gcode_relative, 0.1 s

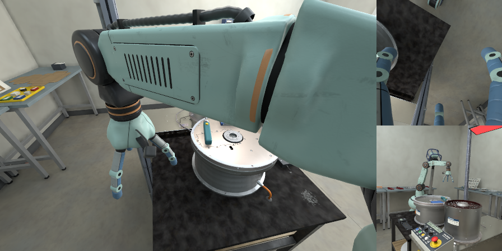R 333 280 364, 0 0 -100, 0 100 0, 142, tips 0 -82 147, 71 41 147, -71 41 147. Base. Head -8 36. Camera 71 197 661, 81 -11 -58, -14 -99 0

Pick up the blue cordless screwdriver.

M100 (base) 7.9 -7.6 0.8
